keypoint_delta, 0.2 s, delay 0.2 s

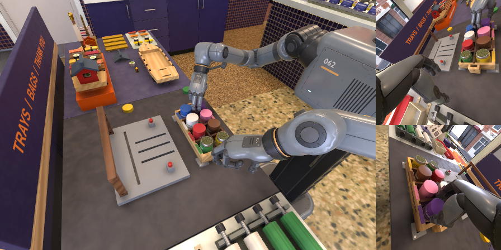R 55 536 632, 0 100 -3, -33 -3 -94, 42, tips 17 16 123, 26 74 125, 6 74 124, -14 43 56. L 131 429 264, 0 100 0, 93 0 -38, 68, tips 16 -4 124, 27 -88 125, 6 -89 124, -13 -40 66. Base. Camera 620, 0 73 69, 100 -1 0

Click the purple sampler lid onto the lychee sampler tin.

R500506499495499488504500514t502511499i500495499m500494499r500501499 L500500500504500499496500502t500500500i500500500m500500500r500500499 B500500500
